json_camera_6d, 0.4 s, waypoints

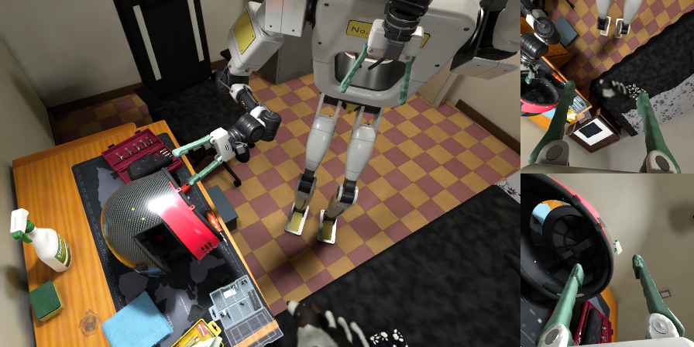R -227 -18 958, -78 52 -34, -22 -74 -64, 100. L 272 -197 763, -4 60 80, 96 25 -13, 124. Camera 1022, 4 -60 -80
{"right": {"position": [-0.227, -0.018, 0.958], "rotation": [0.581, 0.423, -0.695, -0.222, -0.739, -0.636], "gripper": 0.100}, "left": {"position": [0.272, -0.197, 0.763], "rotation": [0.277, -0.762, 0.585, 0.960, 0.245, -0.134], "gripper": 0.124}}

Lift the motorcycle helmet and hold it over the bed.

{"right": {"position": [-0.291, 0.027, 0.930], "rotation": [0.582, 0.422, -0.695, -0.222, -0.739, -0.636], "gripper": 0.085}, "left": {"position": [0.272, -0.197, 0.763], "rotation": [0.277, -0.762, 0.585, 0.960, 0.245, -0.134], "gripper": 0.124}}
